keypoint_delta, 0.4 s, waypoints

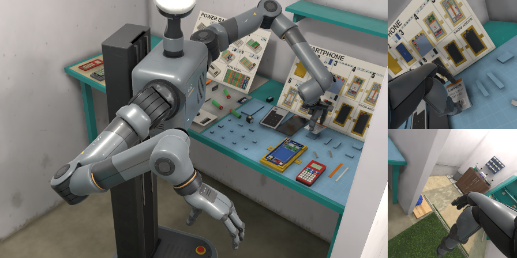R 61 772 711, -1 100 0, 95 0 -32, 96, tips 17 -13 122, 29 106 123, 6 107 125, -18 107 121. L 508 970 1453, 0 100 1, -60 1 -80, 35, tips 15 -11 124, 27 -80 125, 6 -45 63, -14 -43 56. Base. Camera 1026, 1 57 82, 100 -2 0

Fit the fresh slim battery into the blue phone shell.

R499500500t500500500i500500500m500500500r500500500 L394489403512499511490499489t503478497i498521496m500500500r500500500 B500500500
